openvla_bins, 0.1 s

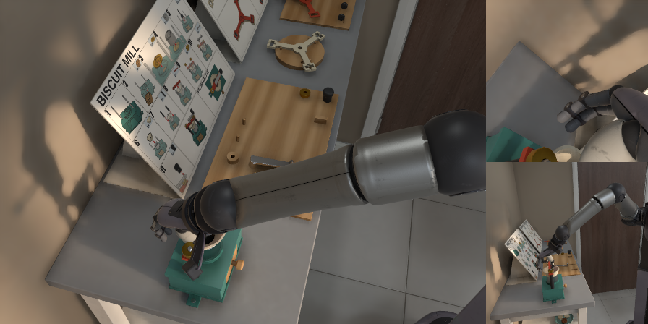R -108 134 813, 1 61 79, -84 -42 34, 42, tips -3 13 102, 20 67 105, 5 68 106, -9 34 55. Base. Camera 893, -1 -61 -79

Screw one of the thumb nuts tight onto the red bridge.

136 126 130 128 119 117 162 130 128 128 128 128 128 128 128 128 128 128 128 128 128 128
